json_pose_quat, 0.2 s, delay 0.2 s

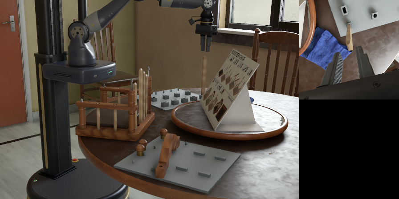R 631 282 268, 0 0 -100, -93 37 0, 26. Base. Camera 1407 -1475 535, -51 82 -27, 85 53 1
{"arm": {"position": [0.631, 0.282, 0.268], "rotation": [0.002, 0.561, -0.828, 0.001], "gripper": 0.026}, "base": [0.000, 0.000, 0.000]}

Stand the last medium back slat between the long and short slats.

{"arm": {"position": [0.630, 0.281, 0.238], "rotation": [-0.003, 0.557, -0.830, 0.002]}}
